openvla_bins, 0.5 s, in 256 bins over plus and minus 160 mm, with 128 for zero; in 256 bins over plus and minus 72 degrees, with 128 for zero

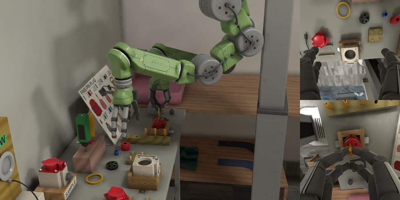R 47 31 1728, 4 93 37, -96 -7 28, 4, tips 18 -9 147, 18 11 146, -18 6 146, -18 -6 146. L -84 90 1328, 4 93 37, 29 -37 89, 126, tips 18 74 147, 18 -74 147, -18 -74 147, -18 74 147. Base. Camera 1582, -4 -93 -37

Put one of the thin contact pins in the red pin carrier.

129 153 138 128 128 128 0 128 128 128 128 128 128 128 128 128 128 128 128 128 128 128 128 128 128 255 128 128 128 128 128 128 128 128 128 128 128 128 128 128 128
